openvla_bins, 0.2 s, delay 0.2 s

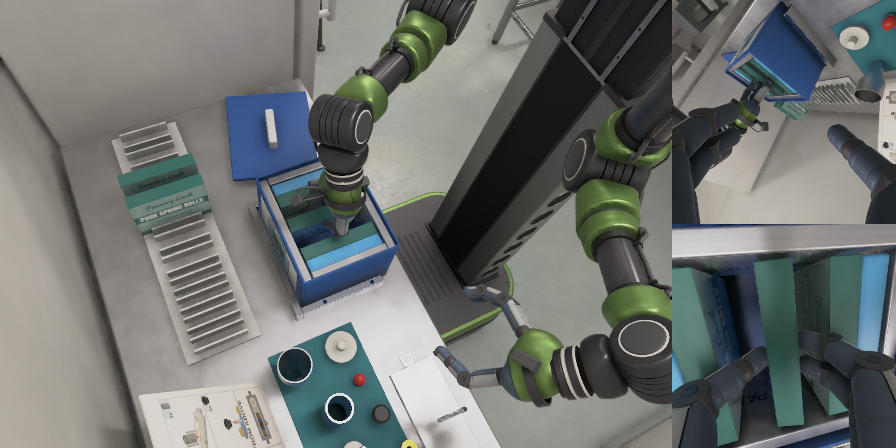R -20 -20 955, -25 28 93, -39 -91 17, 20, tips 0 -19 144, 12 18 146, -12 18 146. L 174 142 732, -62 -30 72, -50 86 -7, 74, tips 0 46 146, 12 -45 147, -12 -45 147. Base. Camera 1823, 9 -45 -89

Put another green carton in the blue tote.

128 128 128 128 128 128 51 128 127 128 128 129 128 128 129 128 128 128 128 128 128 128 151 128 128 128 128 128 128 128 128 128 128 128 128
